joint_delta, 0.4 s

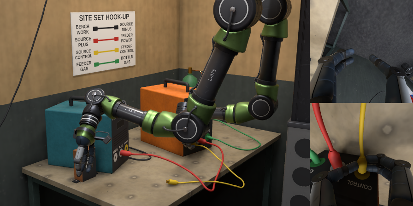R joints -2 -4 89 -55 -93 -70, 438 -341 56, 10 -29 -95, 24 94 -26, 12, tips 0 -13 125, 12 16 130, -12 16 129. L joints 4 14 89 -50 -103 -88, 544 363 173, 5 17 -98, -28 95 15, 35, tips 0 26 145, 12 -25 146, -12 -26 147. Torso joints 754. Base. Camera -267 1376 712, 46 -86 -24, -88 -47 0

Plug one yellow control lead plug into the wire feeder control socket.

R501505495500502500488t500513492i500486493m500487493 L500501497500500501499i500500500m500501500 B500500500
